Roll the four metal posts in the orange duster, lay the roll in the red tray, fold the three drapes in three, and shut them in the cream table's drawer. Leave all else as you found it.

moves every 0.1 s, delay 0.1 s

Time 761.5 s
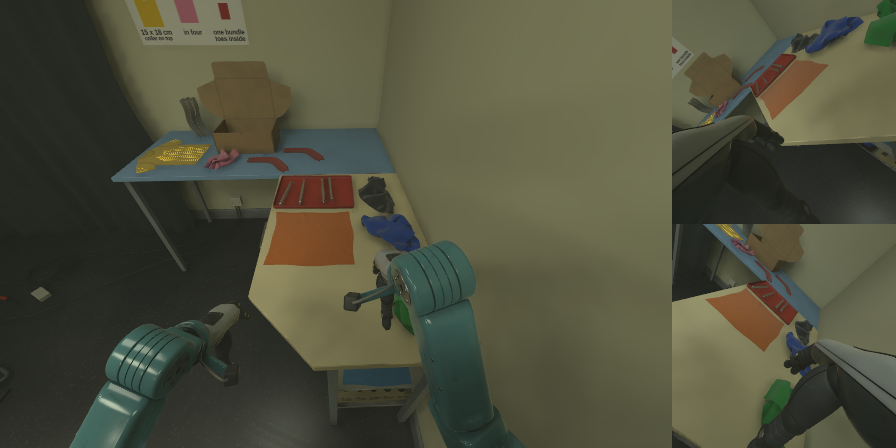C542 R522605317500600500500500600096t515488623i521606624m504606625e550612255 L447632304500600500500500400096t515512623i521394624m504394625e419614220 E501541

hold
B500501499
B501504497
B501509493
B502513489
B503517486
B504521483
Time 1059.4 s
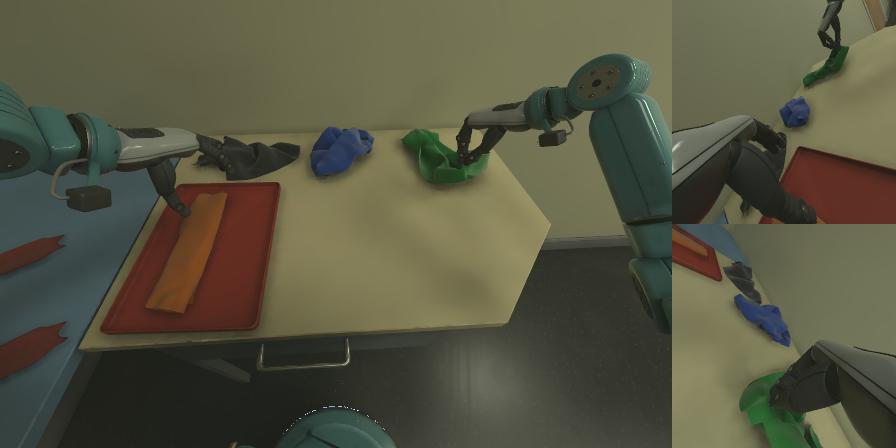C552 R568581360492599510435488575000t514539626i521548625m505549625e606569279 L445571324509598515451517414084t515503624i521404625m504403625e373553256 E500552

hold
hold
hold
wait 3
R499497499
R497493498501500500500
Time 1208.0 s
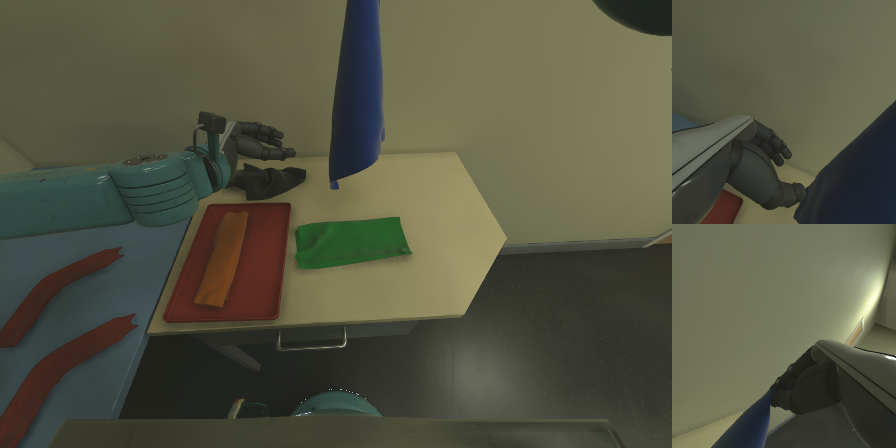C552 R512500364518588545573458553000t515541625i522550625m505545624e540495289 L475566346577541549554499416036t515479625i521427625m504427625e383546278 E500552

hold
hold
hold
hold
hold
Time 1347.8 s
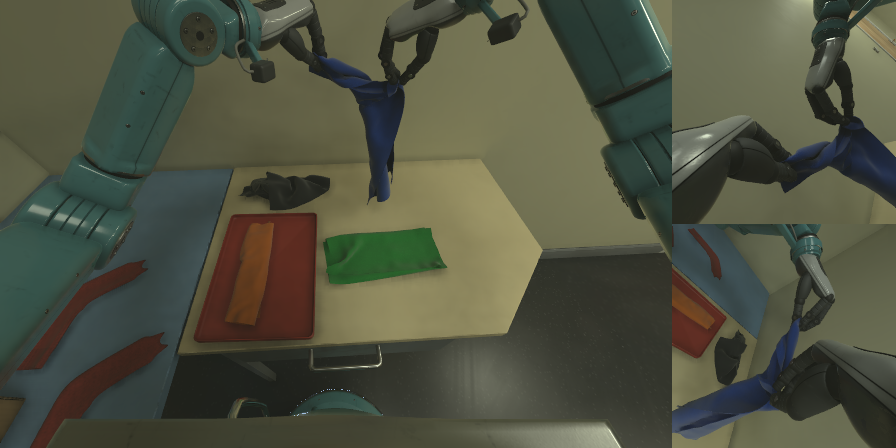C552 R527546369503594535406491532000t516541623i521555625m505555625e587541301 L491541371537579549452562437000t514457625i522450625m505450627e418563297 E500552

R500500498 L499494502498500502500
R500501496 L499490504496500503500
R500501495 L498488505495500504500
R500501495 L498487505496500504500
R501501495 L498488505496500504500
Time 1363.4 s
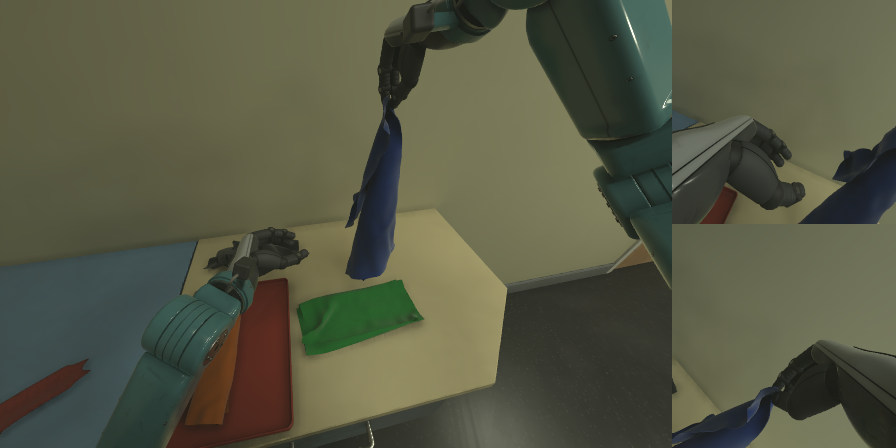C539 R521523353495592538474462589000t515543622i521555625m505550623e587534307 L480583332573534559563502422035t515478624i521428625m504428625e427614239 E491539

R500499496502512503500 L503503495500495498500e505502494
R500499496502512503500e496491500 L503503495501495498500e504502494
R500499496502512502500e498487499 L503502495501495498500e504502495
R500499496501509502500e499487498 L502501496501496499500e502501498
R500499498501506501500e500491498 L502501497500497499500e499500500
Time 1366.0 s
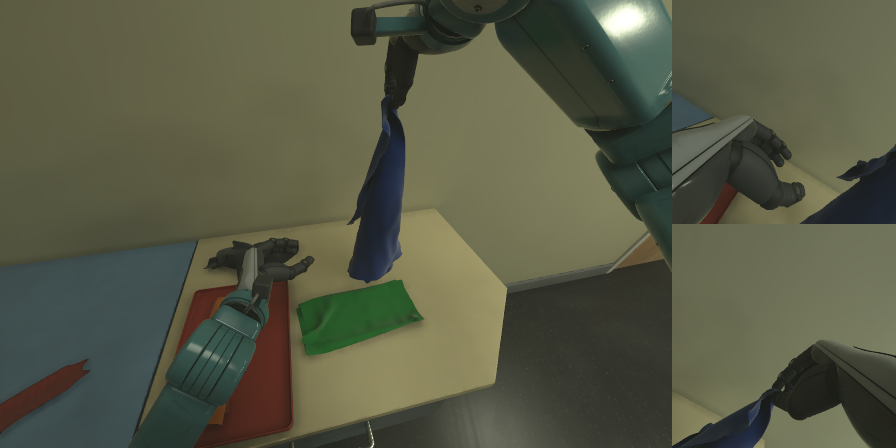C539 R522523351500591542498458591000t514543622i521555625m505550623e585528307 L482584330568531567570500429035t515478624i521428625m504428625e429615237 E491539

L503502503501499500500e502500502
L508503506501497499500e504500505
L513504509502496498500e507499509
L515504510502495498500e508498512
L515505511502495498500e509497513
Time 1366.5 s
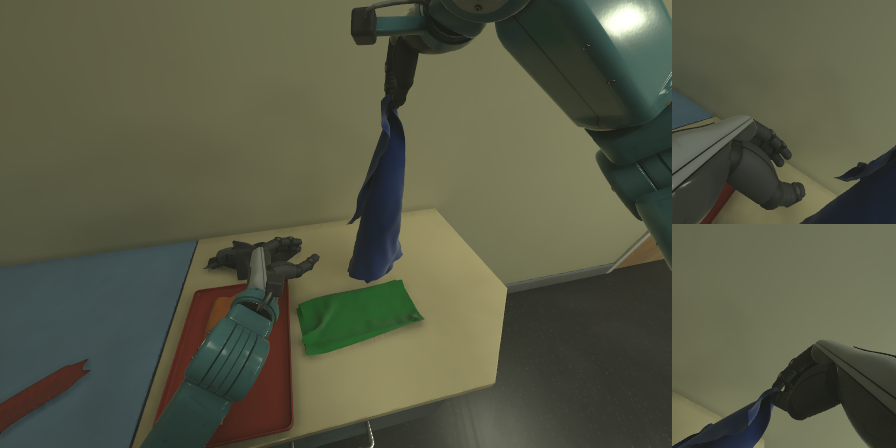C539 R522523351500591542498458591000t514543622i521555625m505550623e585528307 L486586333565528570573500432035t515478624i521428625m504428625e432615240 E491539

L515505512502494498500e509496514
L515505512502494499500e510495514
L516505511502495499500e514497511
L516505511502495498500e519499507
L515505511502495498500e521499505
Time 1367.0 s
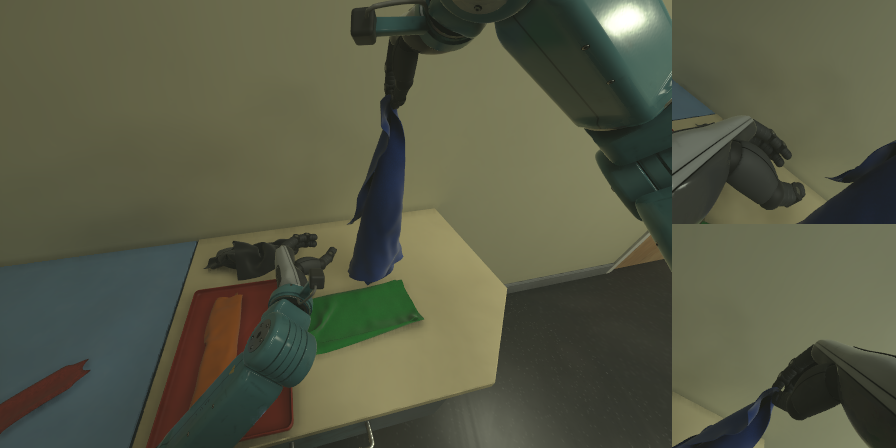C539 R522523351500591542498458591000t514543622i521555625m505550623e585528307 L494588340558523578580500441035t515478624i521428625m504428625e439613246 E491539

L513504511502496499500e516497507
L510503510501497499500e509495510
L508501509e504494512
L506500508500499500500e501494512
L506500507e500494512
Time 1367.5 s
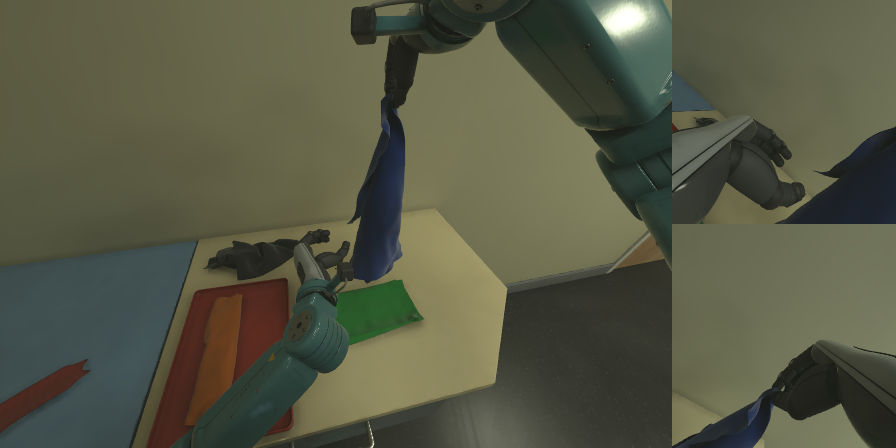C539 R522523351500591542498458591000t514543622i521555625m505550623e585528307 L499589345554521582583500445035t515478624i521428625m504428625e443610252 E491539

L506500507e500494512
L506500508e501494511
L506500508e501493511
L506500508500500500500e501493511
L506500508500499500500e501493512
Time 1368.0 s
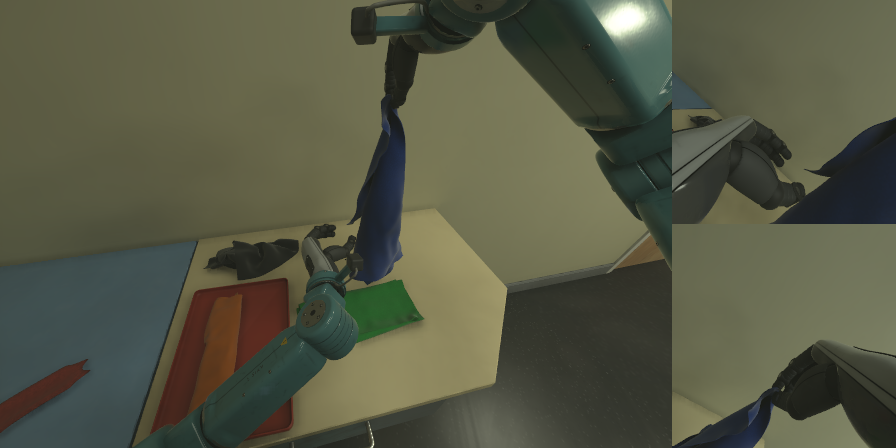C539 R522523351500591542498458591000t514543622i521555625m505550623e585528307 L502589349554521582584500445035t515478624i521428625m504428625e444607258 E491539

L506500508e502492512
L506500508e501492510
L505499507e501492510
L505498506e501493510
R500500500 L504497505e500493510
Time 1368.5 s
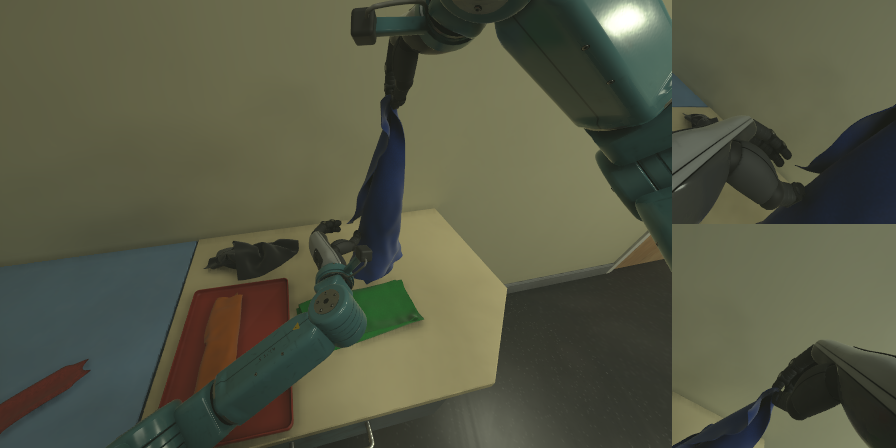C539 R522523352500591542498458591000t514543622i521555625m505550623e585528307 L505589353553521582584500446035t515478624i521428625m504428625e444603264 E491539

L503495504e499493509
L502495503e498493509
L502495503e498493509
L502496503e498493508
L501497502e498493507
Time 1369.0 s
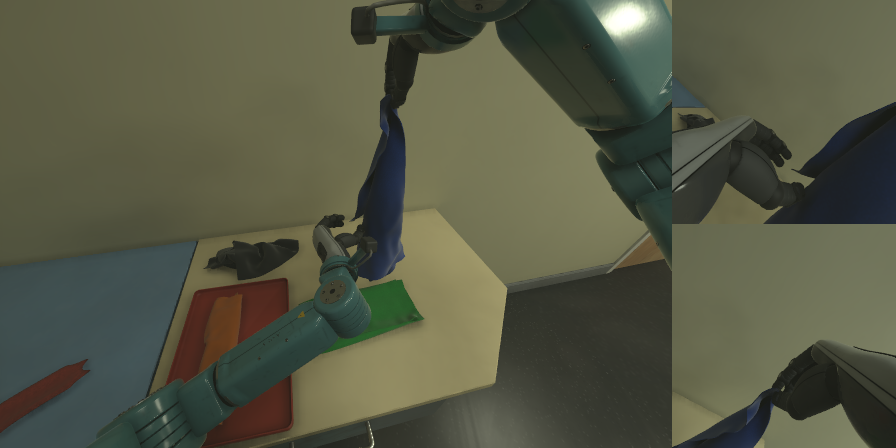C539 R522523351500591542498458591000t514543622i521555625m505550623e585528307 L507586355553521582584500446035t515478624i521428625m504428625e444599268 E491539

L500498501e498496504
hold
L500500500
hold
hold
hold
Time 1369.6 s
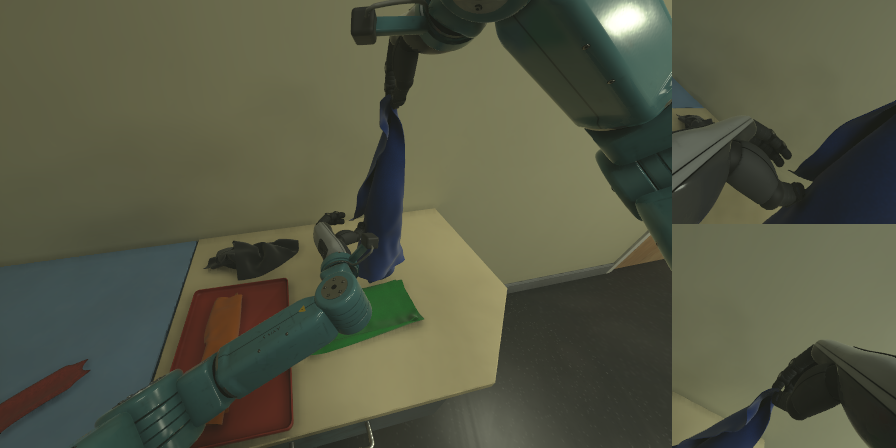C539 R522523351500591542498458591000t514543622i521555625m505550623e585528307 L507586356553521582584500446035t515478624i521428625m504428625e443598269 E491539

hold
hold
hold
hold
hold
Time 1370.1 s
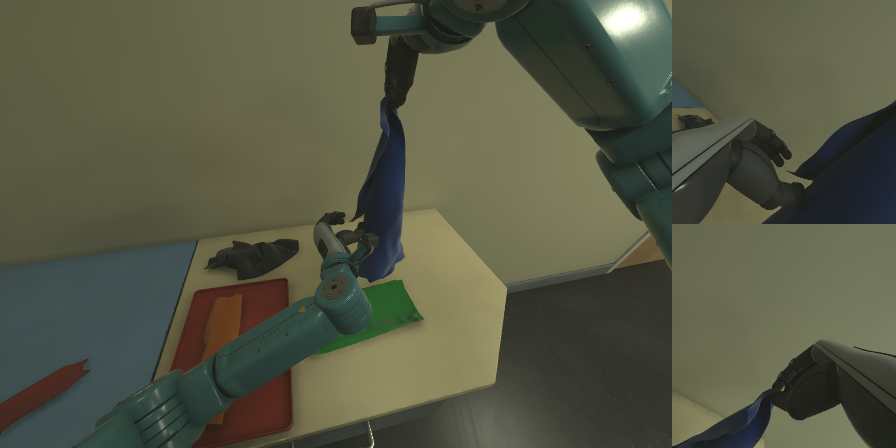C539 R522523351500591542498458591000t514543622i521555625m505550623e585528307 L507586356553521582584500446035t515478624i521428625m504428625e443598269 E491539

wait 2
L501500502t500496500i500503500m500504500e500497504
L503499503i500504500e500494507
L504499505e500492508
L504499505t500497499i500501500e501492508
L503499504t501490498i500505499m500504499e501492507
L503499504t500499500i500500501m500501500e500493506
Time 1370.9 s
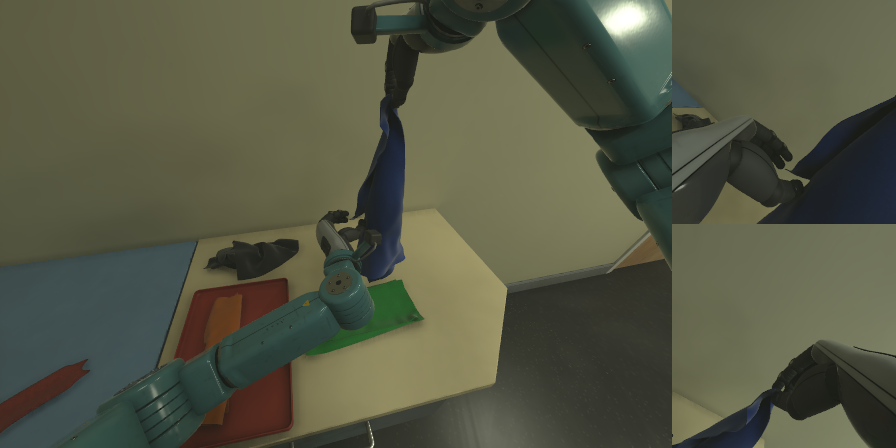C539 R522523351500591542498458591000t514543622i521555625m505550623e585528307 L509586358553521582584500446024t516472624i521432625m504433625e443595273 E491539

Lt500495499i500504499m500503499e500495504
Lt499505501i500499500m500498500
Li500499500
hold
hold
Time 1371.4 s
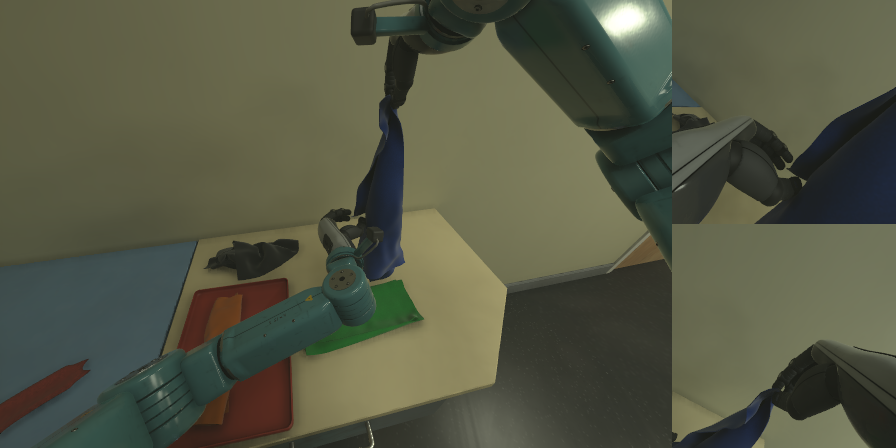C539 R522523351500591542498458591000t514543622i521555625m505550623e585528307 L509585359553521582584500446025t515473624i521433625m504433625e443593274 E491539

hold
hold
hold
hold
hold
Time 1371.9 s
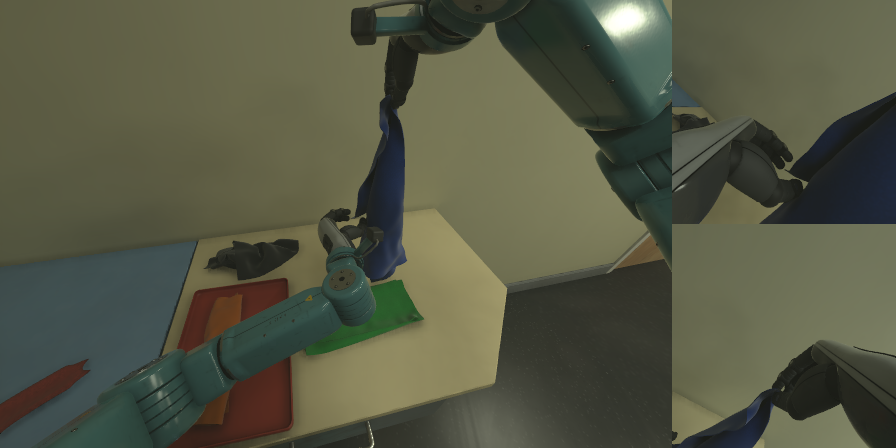C539 R522523351500591542498458591000t514543622i521555625m505550623e585528307 L509585359553521582584500446026t515473624i521433625m504432625e443593274 E491539

hold
hold
hold
hold
hold
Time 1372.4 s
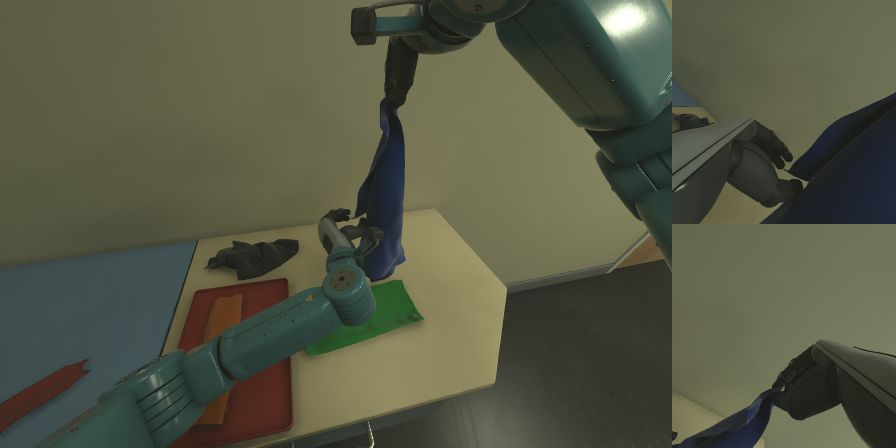C539 R522523351500591542498458591000t514543622i521555625m505550623e585528307 L509585359553521582584500446026t515473624i521433625m504432625e443593274 E491539

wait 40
L501498501
L501497502e499494506
L502496502e498491508
L501497502e498492507
L501498501e499495504
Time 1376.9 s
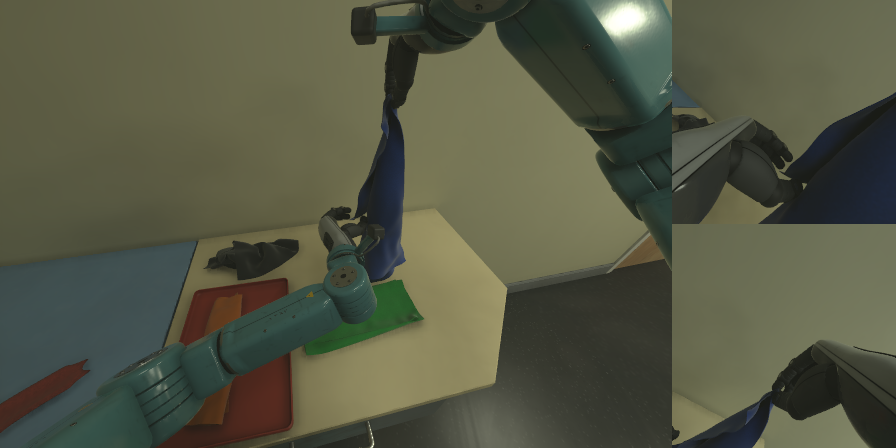C539 R522523351500591542498458591000t514543622i521555625m505550623e585528307 L510584359553521582584500446026t515473624i521433625m504432625e443591276 E491539

hold
hold
hold
Lt500497500i500503500m500503500
Lt500495500i500504500m500504500
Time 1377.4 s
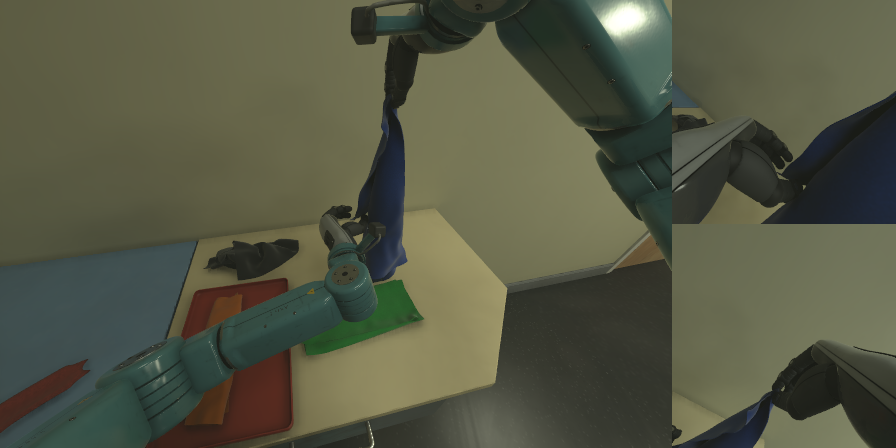C539 R522523351500591542498458591000t514543622i521555625m505550623e585528307 L510584359553521582584500446026t515473624i521433625m504432625e443590277 E491539

Li500504500m500504500
Lt500496500i500504500m500504500
Lt500497500i500504500m500504500
Lt500497500i500504500m500504500
Lt500497500i500505500m500505500
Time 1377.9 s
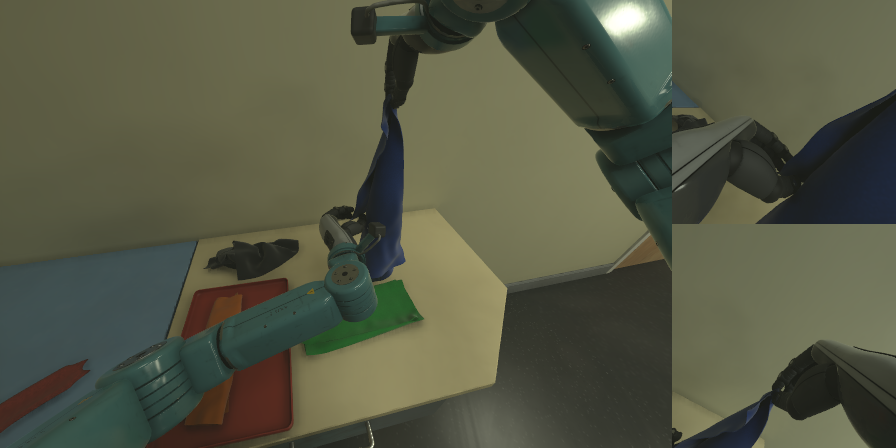C539 R522523351500591542498458591000t514543622i521555625m505550623e585528307 L510584359553521582584500446013t515467624i521439625m504439625e443590277 E491539

Lt500497500i500505500m500505500
Lt500496500i500505500m500505500
Li500505500m500505500
Lt500496500i500505500m500505500
Lt500496500i500505500m500505500
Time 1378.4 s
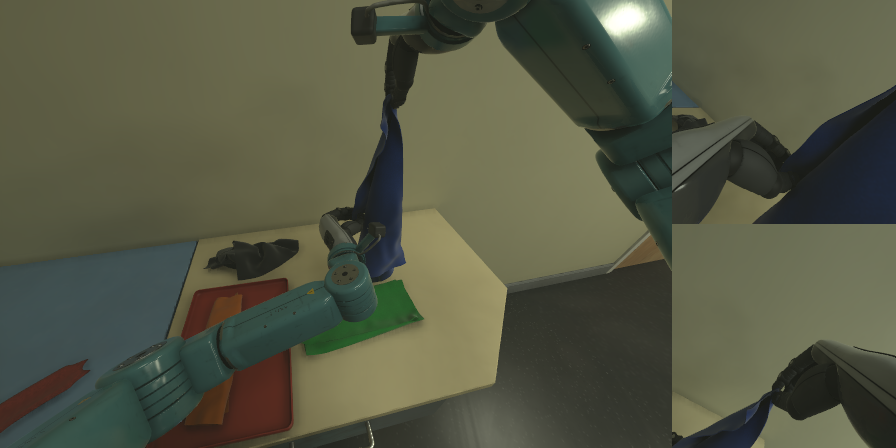C539 R522523351500591542498458591000t514543622i521555625m505550623e585528307 L510584359553521582584500446002t515463624i521446626m504446625e443590277 E491539

Lt500496500i500506499m500505500
Lt500495500i500506499m500505500
Lt500494500
Lt500496499i499503499m500502499
Lt501487496i499508497m500505497
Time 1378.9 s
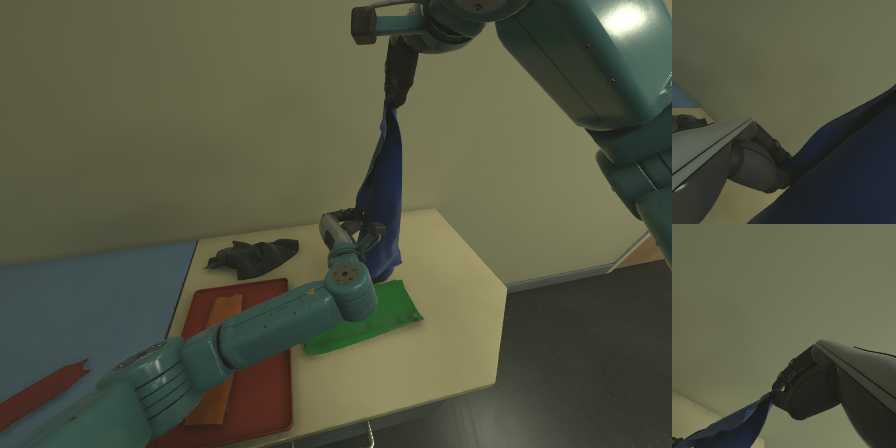C539 R522523351500591542498458591000t514543622i521555625m505550623e585528307 L510584359553521582584500446000t514462626i522450625m504450627e443590277 E491539

Lt502479492i498513495m500508496
Lt503475490i498515493m501509495
hold
hold
hold
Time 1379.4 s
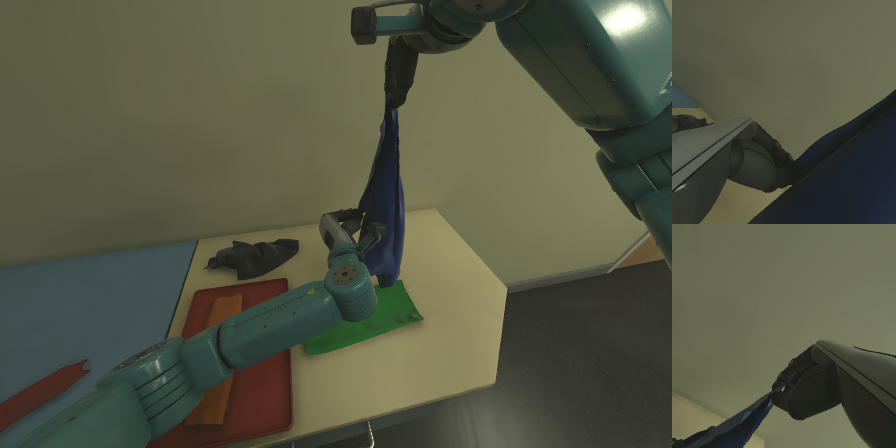C539 R522523351500591542498458591000t514543622i521555625m505550623e585528307 L510584359553521582584500446000t514461625i522452625m505451626e443590277 E491539

Li497514494
hold
hold
hold
hold
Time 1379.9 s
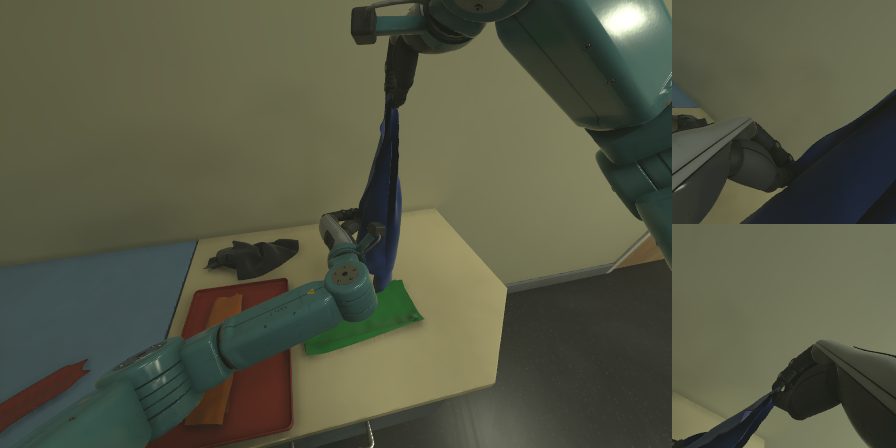C539 R522523351500591542498458591000t514543622i521555625m505550623e585528307 L510584359553521582584500446000t515461625i523453625m505451626e443590277 E491539

hold
Rm500499499
hold
hold
hold
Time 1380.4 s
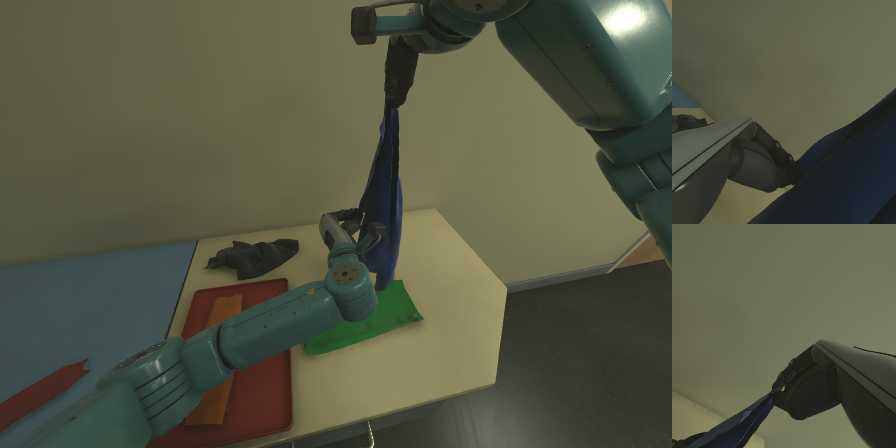C539 R522523351500591542498458591000t514543622i521555625m505550623e585528307 L510584359553521582584500446000t515461625i523453625m505451626e443590277 E491539

Ri499490496
hold
hold
hold
hold
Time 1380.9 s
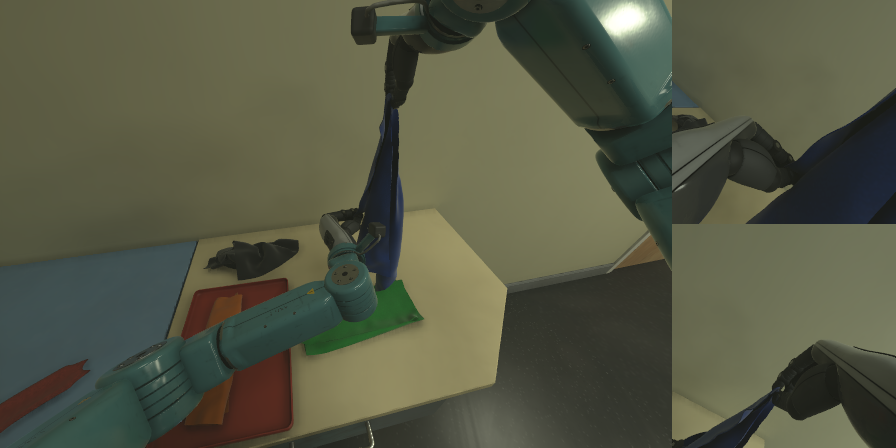C539 R522523351500591542498458591000t514543622i521555625m505550623e585528307 L510584359553521582584500446000t515461625i523453625m505451626e443590277 E491539

hold
hold
hold
hold
hold
